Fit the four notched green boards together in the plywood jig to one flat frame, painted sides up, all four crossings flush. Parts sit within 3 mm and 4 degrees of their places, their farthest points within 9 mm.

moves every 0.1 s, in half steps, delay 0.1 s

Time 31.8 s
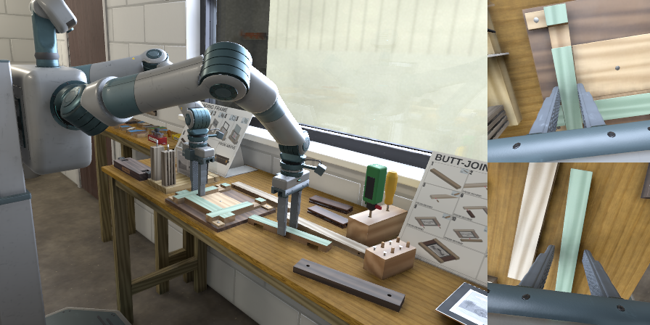C516 R537631515500600500438500422051e490514462 L463628576500600500567500426032e415522635

R497500500500500500460 L497538500e507536500
R500500500500500500490 L497540500e508532496
R500500500500500500490 Le508532496
R500500500500500500490
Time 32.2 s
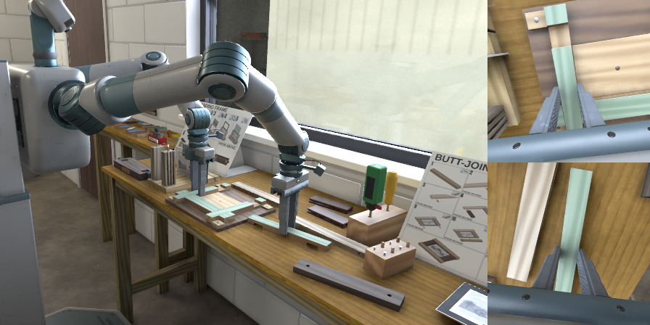C516 R536631515500600500438500422032e490515463 L463628576500600500567500426032e415523635

hold
hold
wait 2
L497522500
R500496503 L497506500
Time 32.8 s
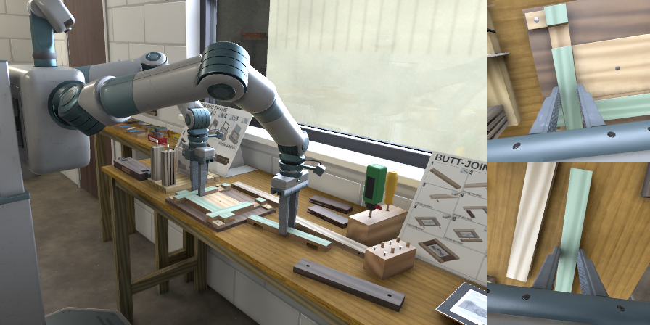C516 R536631514500600500438500422032e490515463 L463628576500600500567500426032e415524635

R500476503 L497502500
R496448505 L497500500500502500519
R483420520
R466410542500502500500 L494494498
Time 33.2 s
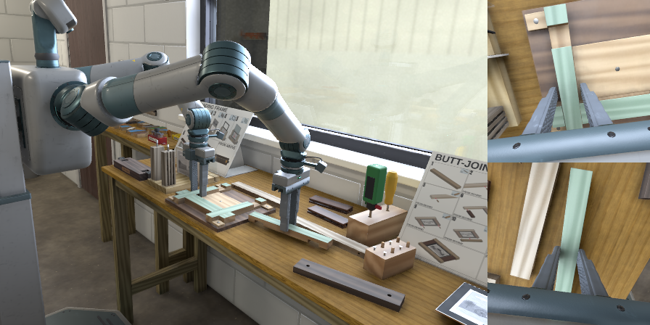C516 R537627515500600500438500422032e489514461 L464629577500600500566500425051e414523636

R449428569500504500500 L493468500
R437456592500508500500 L496442502
R429480607499508502500 L496412509
R424492613500508500500 L497392518
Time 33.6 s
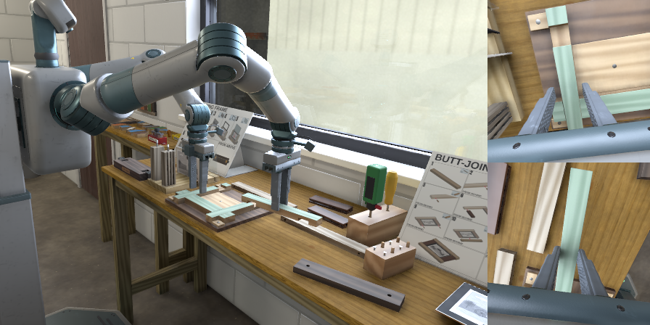C516 R528616529501600500435500424032e488503468 L463621577500600500566500425051e413519637

R423494615502508501500 L493380532
R421494613502508501500 L489380549
R421494613502508501500 L485392571
R421496613502508501500 L481408590
